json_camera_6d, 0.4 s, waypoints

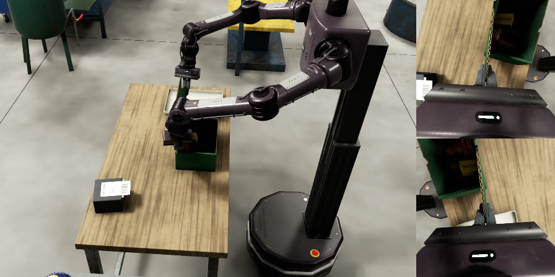R -106 -217 2009, -11 93 35, -97 -17 15, 3. L -125 31 1717, -9 37 92, 99 -6 12, 3. Base. Camera 1332, 3 -76 -65
{"right": {"position": [-0.106, -0.217, 2.009], "rotation": [-0.200, 0.326, -0.924, -0.974, -0.169, 0.151], "gripper": 0.003}, "left": {"position": [-0.125, 0.031, 1.717], "rotation": [-0.095, -0.927, 0.362, 0.991, -0.056, 0.118], "gripper": 0.003}, "base": [0.000, 0.000, 0.000]}

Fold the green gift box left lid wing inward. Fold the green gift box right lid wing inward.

{"right": {"position": [-0.105, -0.218, 2.009], "rotation": [-0.202, 0.326, -0.924, -0.974, -0.167, 0.154], "gripper": 0.000}, "left": {"position": [-0.124, 0.032, 1.716], "rotation": [-0.098, -0.927, 0.363, 0.991, -0.059, 0.117], "gripper": 0.000}, "base": [0.000, 0.000, 0.000]}
